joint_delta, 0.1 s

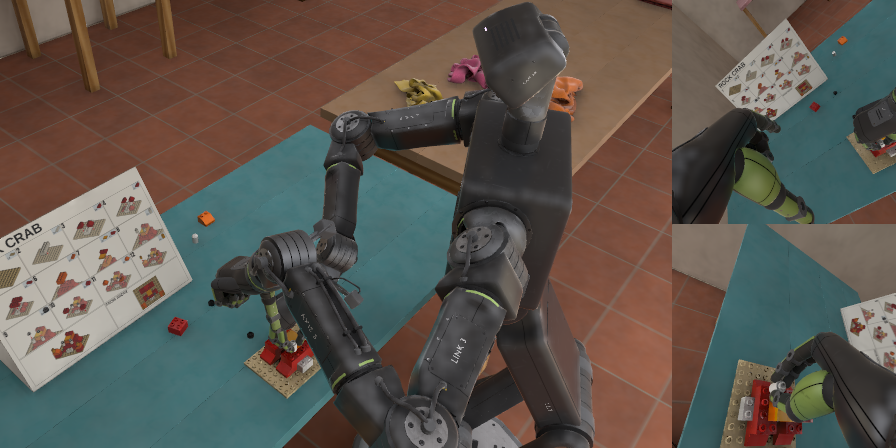R joints 72 2 -106 98 -145 61 -109, 370 153 97, -1 -2 -100, 72 69 -2, 7, tips 15 34 124, 24 56 126, 6 57 125, -10 42 56, -22 42 51. L joints 58 82 -42 128 84 -70 20, 401 288 335, 0 0 -100, -90 44 0, 72, tips 15 12 123, 15 -105 124, 6 -44 74, -10 -40 66, -22 -40 59. Torso joints 475. Base. Camera 105 981 1164, 17 -74 -65, -97 -25 4

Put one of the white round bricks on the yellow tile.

R491502496500478494509493t502516495i498492497m500493496r500500500l500500500 L500500500500500500500499t500500500i500500501m500500500r500500500l500500500 B500500500
